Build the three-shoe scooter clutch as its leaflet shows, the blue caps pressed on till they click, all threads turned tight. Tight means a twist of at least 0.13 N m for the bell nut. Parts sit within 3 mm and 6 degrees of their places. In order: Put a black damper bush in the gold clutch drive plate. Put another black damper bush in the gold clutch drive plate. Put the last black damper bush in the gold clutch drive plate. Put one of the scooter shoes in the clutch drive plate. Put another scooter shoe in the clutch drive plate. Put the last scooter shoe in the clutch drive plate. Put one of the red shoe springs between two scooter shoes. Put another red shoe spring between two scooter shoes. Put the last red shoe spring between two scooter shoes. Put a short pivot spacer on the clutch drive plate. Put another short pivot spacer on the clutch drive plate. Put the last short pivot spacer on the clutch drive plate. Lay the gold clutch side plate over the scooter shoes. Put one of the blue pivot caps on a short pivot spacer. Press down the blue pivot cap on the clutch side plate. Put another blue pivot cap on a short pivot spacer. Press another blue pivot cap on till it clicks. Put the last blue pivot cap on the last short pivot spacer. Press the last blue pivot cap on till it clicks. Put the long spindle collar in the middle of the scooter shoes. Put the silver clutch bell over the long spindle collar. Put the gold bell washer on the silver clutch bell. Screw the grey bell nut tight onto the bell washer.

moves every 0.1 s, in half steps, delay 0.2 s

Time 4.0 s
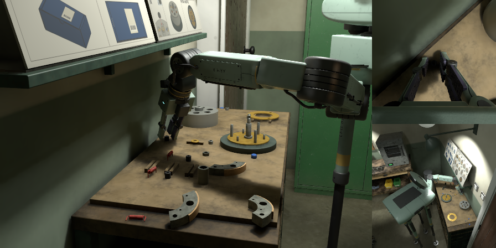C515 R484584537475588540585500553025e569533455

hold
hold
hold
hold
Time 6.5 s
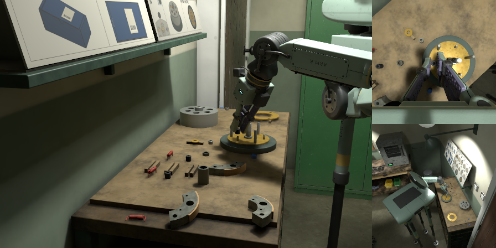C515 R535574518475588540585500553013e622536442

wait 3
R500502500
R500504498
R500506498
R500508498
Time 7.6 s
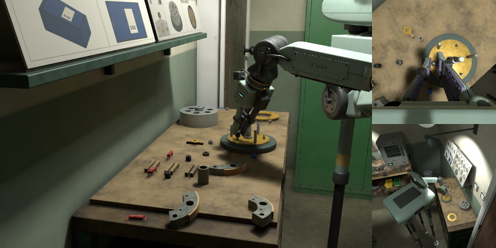C515 R535576518475588540585500553013e623538442

R500506500
hold
hold
hold
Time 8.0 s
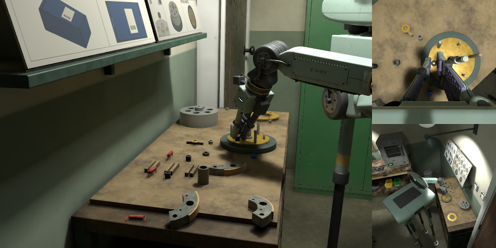C515 R535579518475588540585500553013e623538442

R500500500500500500510
R500500500500500500507
hold
hold
hold
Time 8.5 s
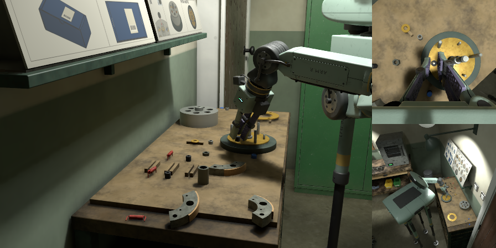C515 R535579518475588540585500553020e623538442

hold
R496484494498502500500
R489468487496506502500
R474466472488516505500
R461476457477528506500
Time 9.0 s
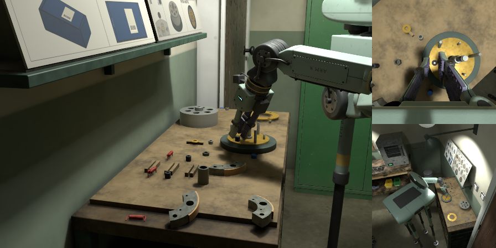C515 R534575517475589539585501552020e622537442

R448490444469538508500
R440500436463544509503
R435506429461548511500
R435508429459548511500
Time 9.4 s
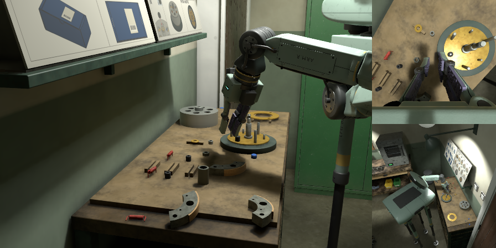C515 R524572506478594527595514528021e612534442

R437508429459548509500
R439508431461548507500e455480511
R439510431462550501500e453482511
R441512434462550497500
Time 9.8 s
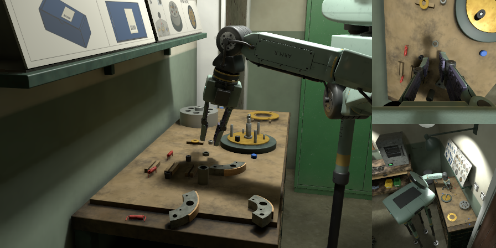C515 R511574492479597508597522489023e601532444

R441512434460550497503
R442510436462548497500
R446508440464544495500
R450510444468540496500
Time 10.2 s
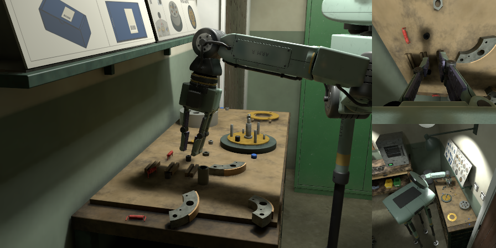C515 R499576478481598490586512451026e591530447

R459510455478528498500
R470508468488516501500
R483506481494506502500
R491506491
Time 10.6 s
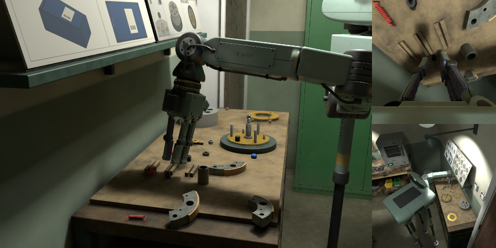C515 R490578469480595478574501433026e586529448

R496506496
R498506498
hold
R500502500
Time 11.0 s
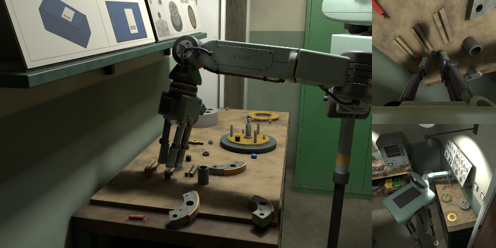C515 R489579468479595478574500432026e585530448

hold
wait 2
R498506498
R496514498
R494520496
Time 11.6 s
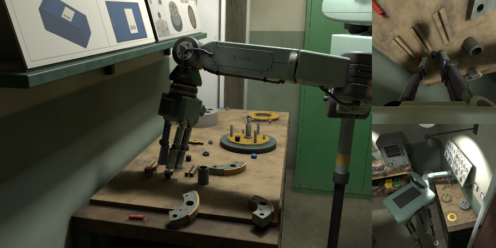C515 R489580467479595477574500432026e585530448

R496522496
R496518496
R498512498
R498506498
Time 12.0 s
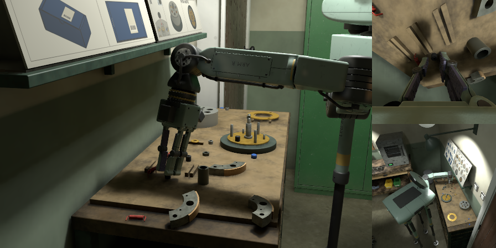C515 R488584467479595477574500432026e585532448

hold
hold
R500500500500500500481
hold
hold
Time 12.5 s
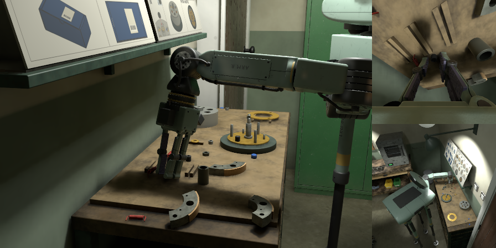C515 R488585466479595477574500432026e585533448

hold
hold
hold
hold
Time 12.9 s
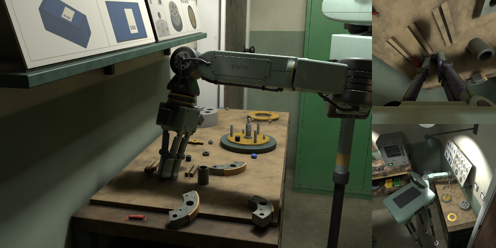C515 R488585466479595477574500432013e585533448

hold
hold
hold
R516490503
R536478507500496500500
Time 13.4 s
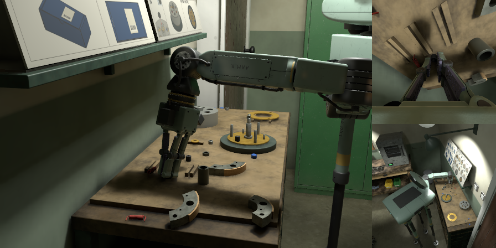C515 R488585466479595477574500432013e585533448

R552468524500486498500
R561466544502474498500
R563466569504462498500
R564470583506454496500
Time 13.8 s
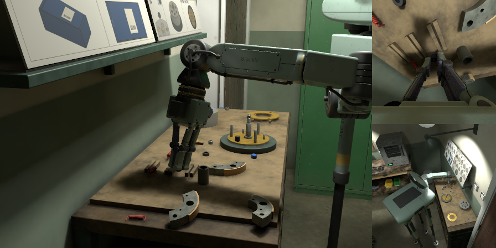C515 R497579471481595476580501439013e590528448

R564472593506450494500
R563472597504448496500e475474520
R563470595504448496500e469486518
R561472595504450496500e470478522
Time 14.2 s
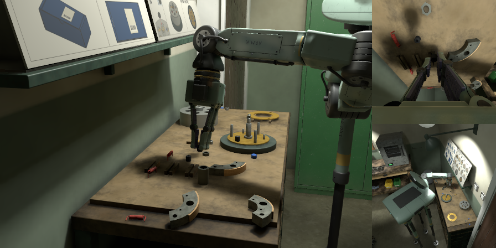C515 R510573489491596474595501470013e589520451

R561472595502450496500e470462532
R561472595498450498500e460472531
R559472594498450498500e456476533
R557474594498450498500e447482536
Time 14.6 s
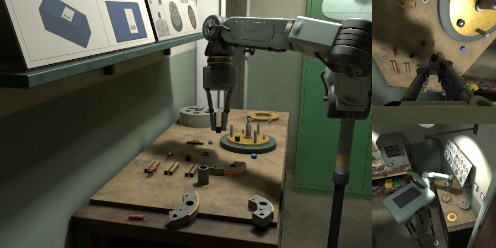C515 R523567508501596473600500505013e582514457

R559474596496450498500e441486540
R558478592496452498500e443490540
R550492580496458496500e445500536
R541512565498466496500e456504529
